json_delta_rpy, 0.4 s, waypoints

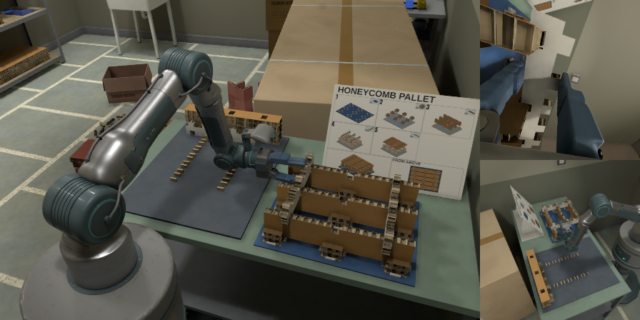R 485 -417 144, -16 -98 9, 2 8 100, 56. Base. Camera -500 -481 872, 79 20 -58, 22 -98 -5

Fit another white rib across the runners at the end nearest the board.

{"arm": {"position": {"x": 1.2, "y": 0.3, "z": -2.4}, "rotation": {"roll": -0.5, "pitch": -0.6, "yaw": 0.6}, "grip": 0.56}}
